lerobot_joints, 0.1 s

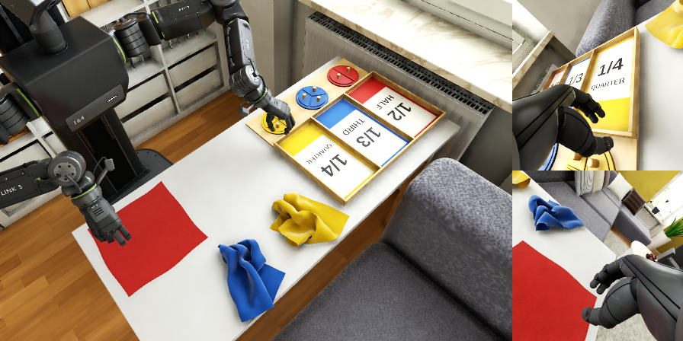R joints 103 56 -97 123 62 -81 80, 504 -197 132, 0 0 -100, 98 -18 0, 28, tips 12 19 104, 20 59 106, 5 59 106, -8 34 55, -18 32 50. L joints 110 64 -120 108 55 -69 86, 550 349 68, 2 1 -100, -85 -53 -2, 28, tips 12 -19 105, 20 -60 105, 5 -60 105, -9 -34 56, -18 -33 50. Torso joints 510. Base. Camera 1040 -244 926, -42 41 -81, 74 67 -5
{"right_j1.pos": 102.9, "right_j2.pos": 55.9, "right_j3.pos": -97.0, "right_j4.pos": 122.9, "right_j5.pos": 61.8, "right_j6.pos": -81.4, "right_j7.pos": 79.7, "right_grip.pos": 35, "right_thumb_x.pos": 12.3, "right_thumb_y.pos": 19.0, "right_thumb_z.pos": 104.5, "right_index_x.pos": 20.2, "right_index_y.pos": 59.5, "right_index_z.pos": 105.6, "right_middle_x.pos": 5.5, "right_middle_y.pos": 59.4, "right_middle_z.pos": 105.6, "right_ring_x.pos": -8.1, "right_ring_y.pos": 33.7, "right_ring_z.pos": 55.5, "right_little_x.pos": -17.6, "right_little_y.pos": 32.5, "right_little_z.pos": 50.2, "left_j1.pos": 109.9, "left_j2.pos": 63.7, "left_j3.pos": -119.5, "left_j4.pos": 108.3, "left_j5.pos": 55.4, "left_j6.pos": -69.2, "left_j7.pos": 86.3, "left_grip.pos": 35, "left_thumb_x.pos": 12.2, "left_thumb_y.pos": -19.3, "left_thumb_z.pos": 104.7, "left_index_x.pos": 20.2, "left_index_y.pos": -59.8, "left_index_z.pos": 105.4, "left_middle_x.pos": 5.5, "left_middle_y.pos": -59.9, "left_middle_z.pos": 105.2, "left_ring_x.pos": -8.7, "left_ring_y.pos": -33.7, "left_ring_z.pos": 55.7, "left_little_x.pos": -18.0, "left_little_y.pos": -32.5, "left_little_z.pos": 49.6, "t1.pos": 510.0, "forward.pos": 0.0, "left.pos": 0.0, "turn_left.pos": 0.0}

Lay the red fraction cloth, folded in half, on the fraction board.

{"right_j1.pos": 102.3, "right_j2.pos": 50.3, "right_j3.pos": -97.0, "right_j4.pos": 119.9, "right_j5.pos": 61.5, "right_j6.pos": -80.9, "right_j7.pos": 81.4, "right_grip.pos": 35, "right_thumb_x.pos": 12.4, "right_thumb_y.pos": 19.4, "right_thumb_z.pos": 104.5, "right_index_x.pos": 20.2, "right_index_y.pos": 59.5, "right_index_z.pos": 105.6, "right_middle_x.pos": 5.4, "right_middle_y.pos": 59.3, "right_middle_z.pos": 105.6, "right_ring_x.pos": -8.1, "right_ring_y.pos": 33.8, "right_ring_z.pos": 55.2, "right_little_x.pos": -17.4, "right_little_y.pos": 32.5, "right_little_z.pos": 50.3, "left_j1.pos": 109.6, "left_j2.pos": 63.6, "left_j3.pos": -119.6, "left_j4.pos": 108.2, "left_j5.pos": 55.2, "left_j6.pos": -68.9, "left_j7.pos": 86.4, "left_grip.pos": 34, "left_thumb_x.pos": 12.2, "left_thumb_y.pos": -19.3, "left_thumb_z.pos": 104.7, "left_index_x.pos": 20.2, "left_index_y.pos": -59.2, "left_index_z.pos": 105.4, "left_middle_x.pos": 5.5, "left_middle_y.pos": -60.4, "left_middle_z.pos": 105.6, "left_ring_x.pos": -8.8, "left_ring_y.pos": -33.7, "left_ring_z.pos": 55.1, "left_little_x.pos": -17.7, "left_little_y.pos": -32.6, "left_little_z.pos": 49.7, "t1.pos": 511.7, "forward.pos": -4.7, "left.pos": -11.7, "turn_left.pos": -0.6}
